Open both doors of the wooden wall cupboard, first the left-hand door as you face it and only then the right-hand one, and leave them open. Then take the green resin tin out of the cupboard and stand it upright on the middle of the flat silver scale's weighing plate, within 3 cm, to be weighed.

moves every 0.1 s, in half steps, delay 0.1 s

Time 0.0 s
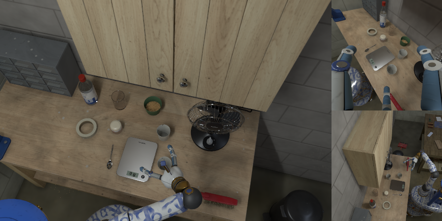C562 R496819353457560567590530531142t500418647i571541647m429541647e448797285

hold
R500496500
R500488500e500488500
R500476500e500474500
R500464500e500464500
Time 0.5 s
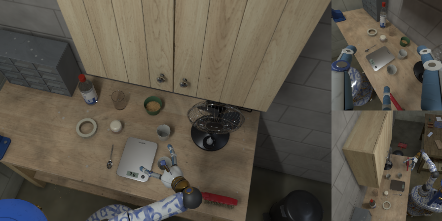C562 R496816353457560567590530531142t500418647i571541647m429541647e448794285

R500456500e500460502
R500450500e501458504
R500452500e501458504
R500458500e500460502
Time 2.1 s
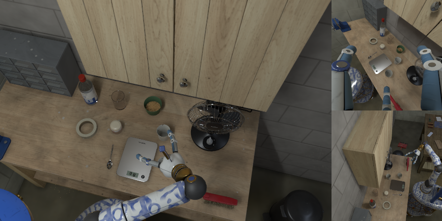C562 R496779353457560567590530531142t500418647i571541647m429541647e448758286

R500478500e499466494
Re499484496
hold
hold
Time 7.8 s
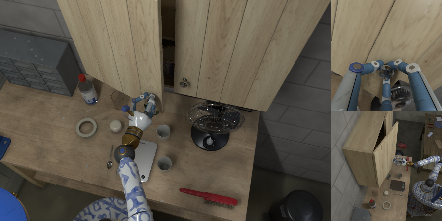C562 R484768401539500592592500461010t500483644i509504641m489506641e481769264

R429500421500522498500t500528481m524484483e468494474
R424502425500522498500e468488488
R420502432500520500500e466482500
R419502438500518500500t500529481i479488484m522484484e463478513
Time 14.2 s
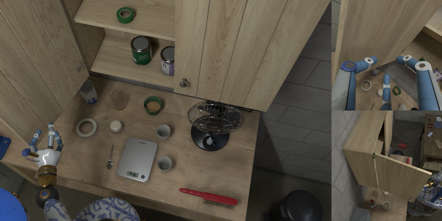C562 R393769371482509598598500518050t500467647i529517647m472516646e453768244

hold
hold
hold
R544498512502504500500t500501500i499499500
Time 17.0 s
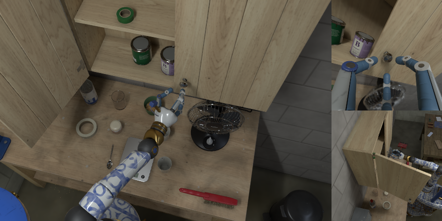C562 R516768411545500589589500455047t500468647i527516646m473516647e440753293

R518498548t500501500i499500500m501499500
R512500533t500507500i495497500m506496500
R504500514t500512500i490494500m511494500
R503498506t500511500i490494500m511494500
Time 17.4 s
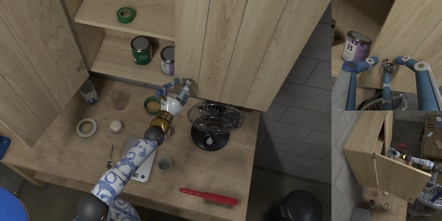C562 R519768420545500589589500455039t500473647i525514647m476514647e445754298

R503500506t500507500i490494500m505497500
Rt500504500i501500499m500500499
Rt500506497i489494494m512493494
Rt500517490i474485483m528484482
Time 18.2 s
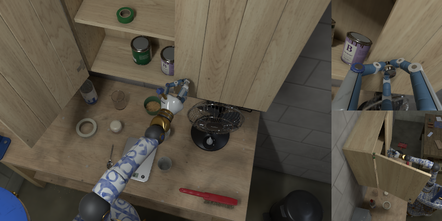C562 R519768421544500590590500456010t500490641i514508644m489507644e446754299

R499498444500490500500t500518490i468482474
R497498416500484500500
R501498399502482500500
R507498398500482500500
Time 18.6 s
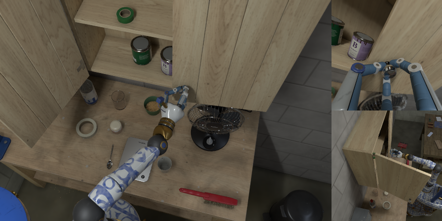C562 R517768408535500594594500465009t500491640i514507644m489506643e439753291

R513498401500482500500
R517498401500482500500
R523498402500482502500
R530498403502484502500t500516492i467484474m531485475
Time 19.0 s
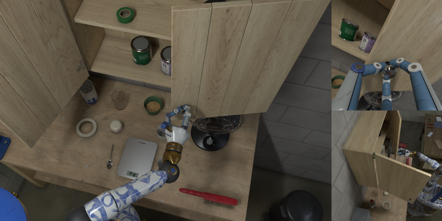C562 R519769386519500598598499481009t500491640i514507644m489506643e437754287

R536498407502486500500
R542498408500486500500
R549498409500484500500t500515493i466483473m532484474
R555498412502486500500
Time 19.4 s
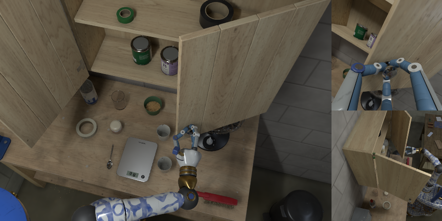C562 R525769366502500600600500498009t500492639i515508644m489506643e447754291

R551498427502490500500t500514494i466483472m532484474
R543498446500494502500t500512495i468484475m530485477
R528498470500500502500t500505498i484491491m515492491
R517496488t500499500i499500500m501499500
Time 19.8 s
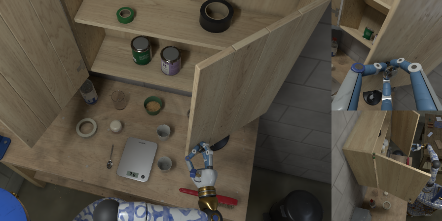C562 R533769352489500599599500511010t500492639i515508645m489507644e460756294

R513496492i500501500m500499500
R513496488t500499501i500501500m500501500
R511498491t500498501i500501499m500501499
Rt500496501i501501499m499502499
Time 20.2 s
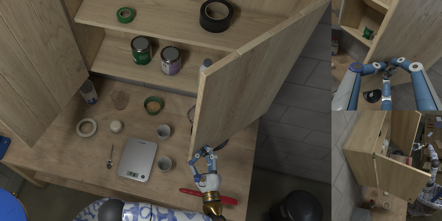C562 R535769349491500600600500509015t500490639i518509646m485508645e461756294

Rt500483506i508506500m489508500
Rt500475508i511508500m485510501
Rt500472508i511509500m485510501
Rt500485504i504503501m494504501
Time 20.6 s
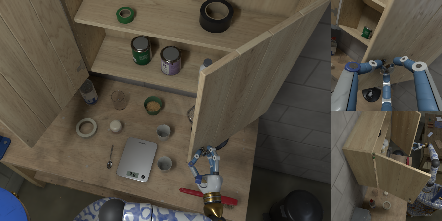C562 R536769349492500600600500508045t500470645i527515646m474515646e461756294

Rt500500501m500500501
Rt500506499
Rt500506499i499499500
R498496488492506499500
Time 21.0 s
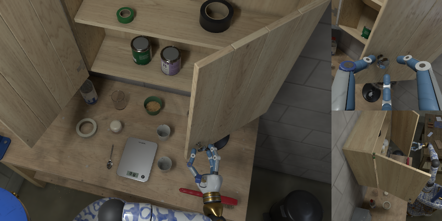C562 R535769349492500600600500508052t500465647i529517647m471517647e460756294

R494492471478514499500
R487486461470518500500
R483486466468520502500
R475484477468520504500
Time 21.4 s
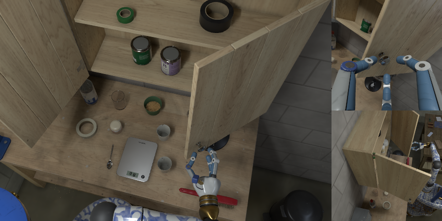C562 R534767343503516599600500497050t500467647i529517647m471517647e450754290

R462480485468518504500
R452478490468518504500
R451478494469520506500
R449478499469520506500
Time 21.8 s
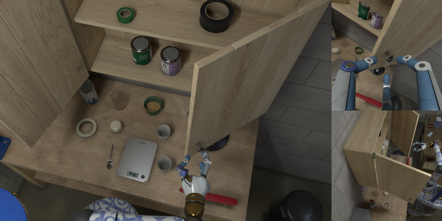C562 R526764339516539591598502482050t500467647i529517647m471517647e434754285

R446478503469520506500
R444478517473522508500
R442480538477526507500
R440484562481530507500
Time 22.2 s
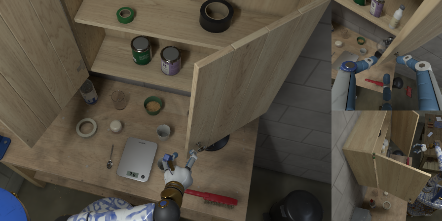C562 R514760341528559576594501465050t500467647i529517647m471517647e422756282

R440486580487532506500
R453488591493532505500
R472488594495534505500
R510492589497534504500
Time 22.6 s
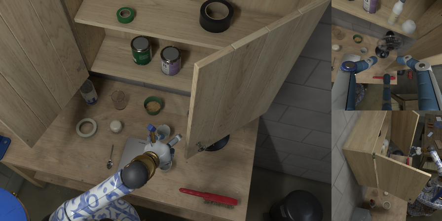C562 R504757359543567561582500443050t500467647i529517647m471517647e417757287

R551496578498530502500
R578498556500524502500
R588500537502518500500
R578500508502512500500
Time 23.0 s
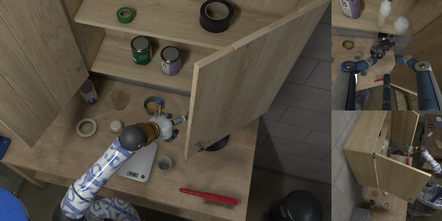C562 R516756374554569549568500426050t500467647i529517647m471517647e434754295

R561500476
R552500449t500494500i505503500m495503500
R556500436t500488500i510506500m490506500
R561502429500496500500t500484500i513508500m486508500
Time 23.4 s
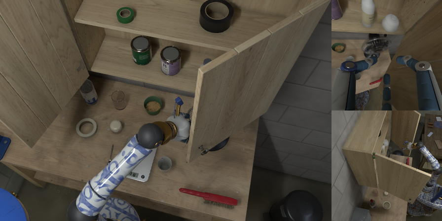C562 R529755367556568548565500424056t500464647i531518647m469518647e438754295

R559502424t500483500i515509500m485509500
R556500422500496500500t500483500i516509500m484509500
R560500421500496500500t500483500i516509500m484509500
R563500425t500485500i516510499m486508499
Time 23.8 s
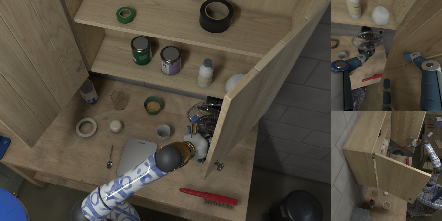C562 R541756351554568549567500426098t500442647i549527647m451529647e443754293

R560500432500498500500i513509498
R557500440500496500500i506504499
R557500446i501500500
R556500452500498500500i498499500
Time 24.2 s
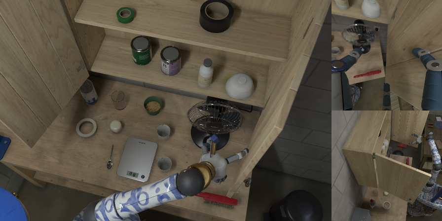C562 R554756336553568551569500428125t500430647i563536646m440535647e454755292

R555500458
R550500467500498500500
R543500474
R538500479e545516486
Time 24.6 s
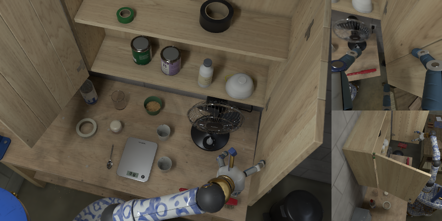C562 R566756327552568551570500429124t500430647i560535646m440535646e467758290

R534500481
R530500484502498498500
R525500491
R515498494500500500500
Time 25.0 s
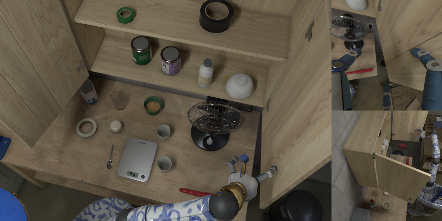C562 R573756324552568552571500429124t500430647i560535646m440535646e476762288

hold
R502500500
hold
hold
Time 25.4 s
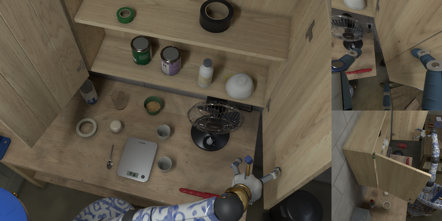C562 R574756323552568552571500429124t500430647i560535646m440535646e477762288

R499498506500498500500
R495498527501492496500
R490498560503482492500
R479494598504470487500
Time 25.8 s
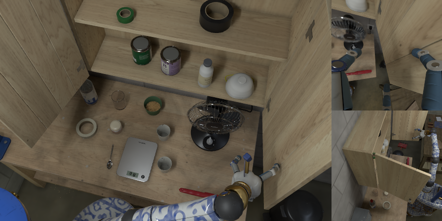C562 R573756330550566556575499434124t500430647i560535646m439535646e477762289

R465490634508458481500e484492530
R448488660513450476500e473488538
R425482679519446473500e465488539
R404478688522446469500e458486536
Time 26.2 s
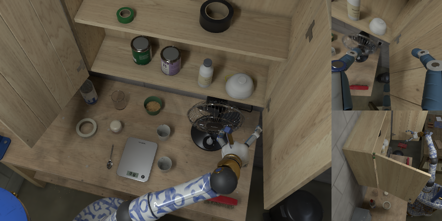C562 R562753364536553577593488465124t500430647i560535646m439535646e472760297

R384478691528446468500e452486533
R366476681532450468500e447486527
R354476662534458469500e442488520
R347482641535466473500e441488510
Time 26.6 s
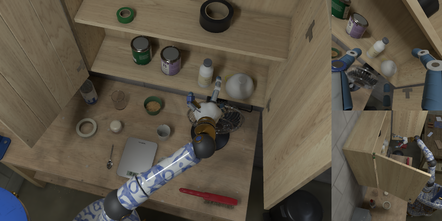C562 R533747405514528595595469495124t500430647i560535646m439535646e461757303

R352490616533476477500e444488501
R359502593530484482500e447490493
R370516570522490487500e452492486
R383530550515496490500
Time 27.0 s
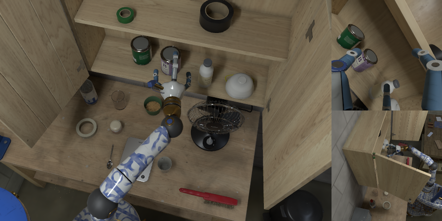C562 R502747427503505600590456500124t500430647i560535646m439535646e449755302

R398540534507500491500
R410548522501502494500
R423552512497502496500
R438550506494502497500
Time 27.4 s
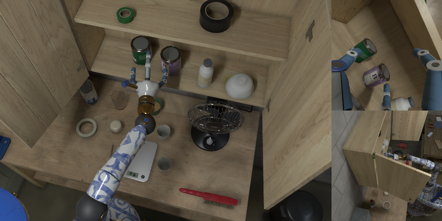C562 R482757432504502600588452497124t500430647i560535646m439535646e443754297

R454544500492502497500
R466534498494500497500e500498486
R480520499496500499500
R492510501
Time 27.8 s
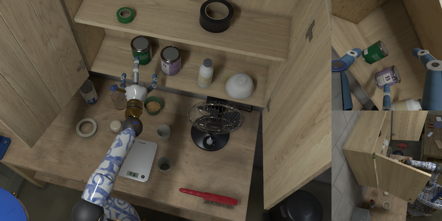C562 R474764432505506600587450499124t500430647i560535646m439535646e442753294

hold
hold
hold
R501506536i501500500
R501510572
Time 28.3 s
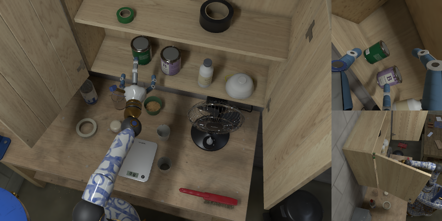C562 R474764433505507600587450499124t500430647i560535646m439535646e442754297

R504514588
R503512584500498500500
R504508578
R504510576
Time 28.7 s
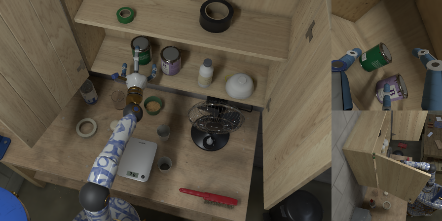C562 R475768452504508600587450500125t500430647i561535646m439535646e446757315

R503508568
R504504558
R505504554
R503504554
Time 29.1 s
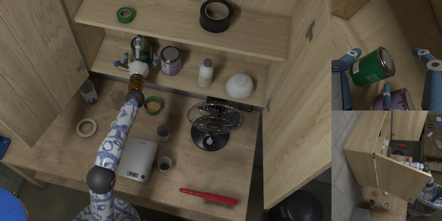C562 R475769466504508600587450500125t500430647i561535646m439535646e448762328

R503502550
R504500544t500503499i497498500m503498500
R503498536t500508499i492496500m508495500
R502498528t500511500i489494500m511494500
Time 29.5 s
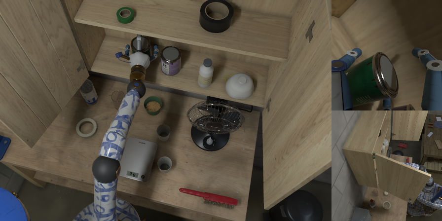C562 R476770477504508600587450500121t500432646i559534646m441534646e450768337

R500498518t500509500i489494500m511494500
Rt500506500i489494500m511494500
R500498502t500504500i489494500m511494500
R500498502t500505500i489494500m511494500
